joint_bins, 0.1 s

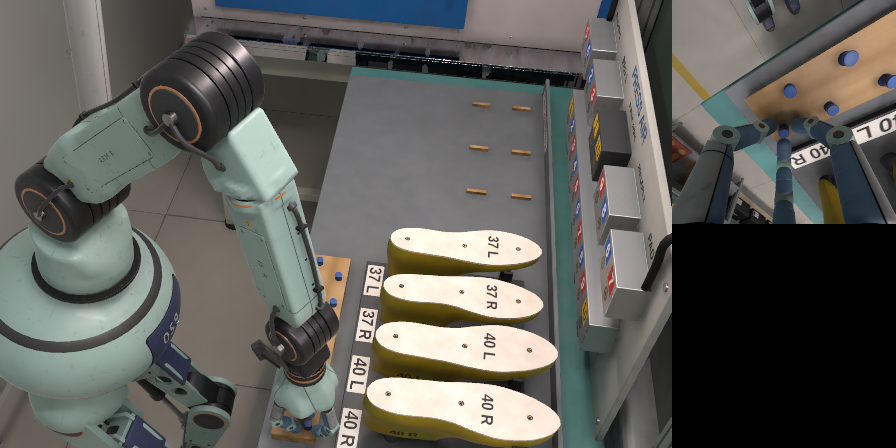R joints 22 32 127 11 15 -63, 338 -145 46, 0 0 -100, 86 51 0, 20, tips 0 -18 147, 15 9 147, -16 9 146. Torso joints 287. Base. Camera 473 -718 1137, -11 67 -74, 99 16 0

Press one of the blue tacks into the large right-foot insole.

128 128 128 128 128 128 18 128 130 128 126 127 128 130 127 128 128 128 128 128
